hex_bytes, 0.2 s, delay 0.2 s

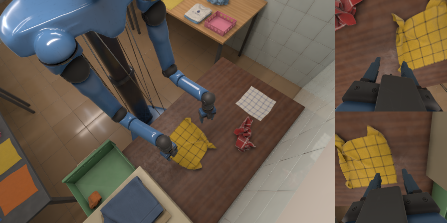R -62 1058 204, 12 99 -7, -63 2 -78, 60. L 167 1059 429, 6 99 -13, -95 1 -31, 60. Base. Camera 1232, -8 90 42, 100 8 0

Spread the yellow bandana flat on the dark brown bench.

8078017FD7FF7FD7F95D38088027FB8008008005DF800800800
